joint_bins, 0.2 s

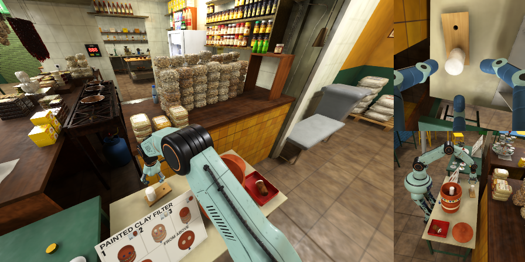R joints -21 47 78 -3 44 -144, 577 227 224, 10 4 -99, -97 24 -9, 65, tips 0 -41 146, 35 20 147, -35 20 147. Torso joints 300. Base. Camera 52 177 889, 76 -31 -58, -38 -92 0

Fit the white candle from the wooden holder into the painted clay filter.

119 154 91 125 154 116 116 128 128 128 128 128 128 128 128 128 128 128 128 128
